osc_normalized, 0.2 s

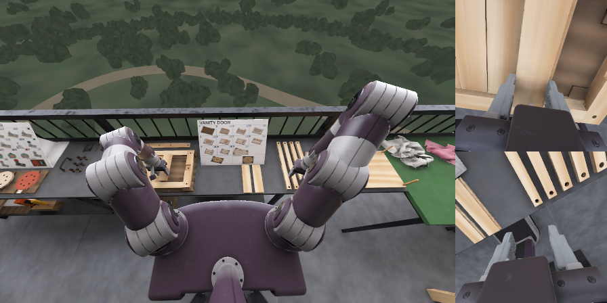R 303 -359 195, 1 0 -100, -33 -94 0, 53. L 402 379 61, -1 -1 -100, -1 -100 1, 47. Base. Camera 12 -2 908, 53 -1 -85, -3 -100 0

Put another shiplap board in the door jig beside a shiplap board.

[0.000, 0.000, 0.000, 0.000, 0.000, 0.000, -0.13, 0.001, 0.002, -0.018, 0.004, -0.060, 0.000, 0.21, 0.000, 0.000, 0.000]
